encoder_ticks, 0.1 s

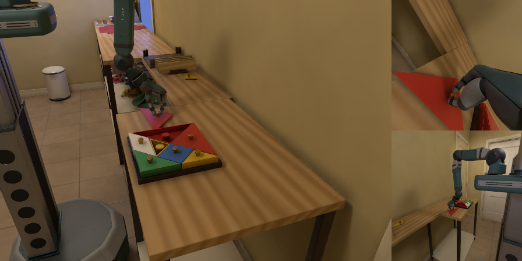R joints 18 73 115 -46 -28, 475 -139 29, -2 -29 -96, 100 7 -5, 5, tips 14 31 125, 16 58 126, 6 44 65. Torso joints 908. Base. Camera 254 -1203 532, 30 82 -48, 94 -34 -1
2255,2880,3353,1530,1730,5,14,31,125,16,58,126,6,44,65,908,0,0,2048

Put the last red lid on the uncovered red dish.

2272,2871,3344,1576,1901,0,16,48,119,18,43,121,6,44,63,908,0,0,2048
